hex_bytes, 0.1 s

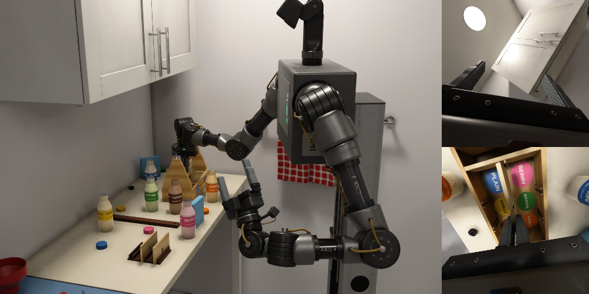R -170 716 2108, 0 100 2, -98 -1 21, 5. L 29 444 1279, -27 -77 58, -57 62 55, 110. Base. Camera 824, 0 28 96, 100 1 0

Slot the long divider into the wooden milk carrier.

7FF7FE87A800800800FF9800800800800800800000800800800
